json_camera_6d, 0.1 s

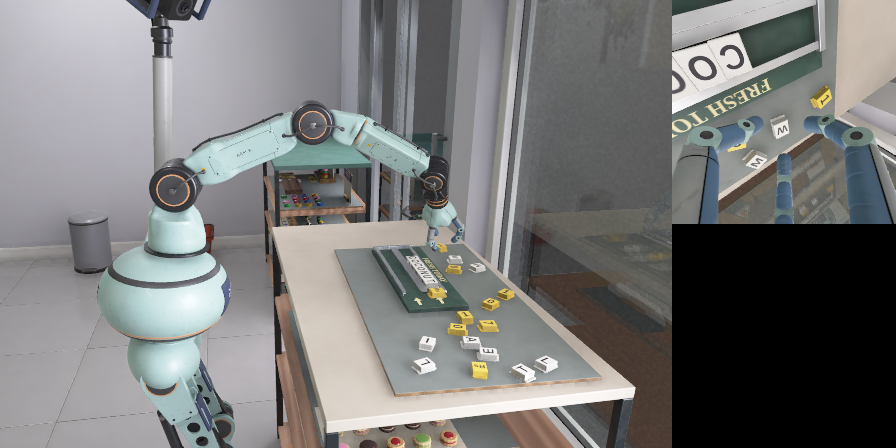R 307 44 1715, 20 70 69, 59 -64 48, 53, tips 0 -35 146, 30 17 147, -29 17 147. Base. Camera 658, 1 -95 -31
{"arm": {"position": [0.307, 0.044, 1.715], "rotation": [-0.781, -0.313, 0.541, 0.593, -0.644, 0.483], "gripper": 0.053, "thumb": [0.000, -0.035, 0.146], "index": [0.030, 0.017, 0.147], "middle": [-0.029, 0.017, 0.147]}, "base": [0.000, 0.000, 0.000]}

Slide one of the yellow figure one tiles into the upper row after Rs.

{"arm": {"position": [0.317, 0.038, 1.770], "rotation": [-0.922, -0.076, 0.380, 0.343, -0.617, 0.708], "gripper": 0.053, "thumb": [0.000, -0.035, 0.146], "index": [0.030, 0.017, 0.147], "middle": [-0.030, 0.017, 0.147]}, "base": [0.000, 0.000, 0.000]}
